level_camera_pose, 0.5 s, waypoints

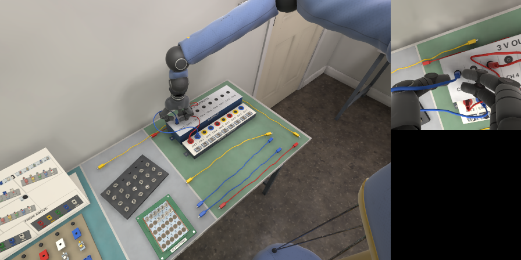R -127 808 706, -16 98 14, 95 11 30, 21, tips 0 -22 159, 15 21 161, -15 22 160. Base. Camera 921, -3 79 62, 100 4 0
R468702426484598514595511530021t500500500i500500500m500500500 B500500500

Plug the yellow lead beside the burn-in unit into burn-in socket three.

R470702425458582539586521547021
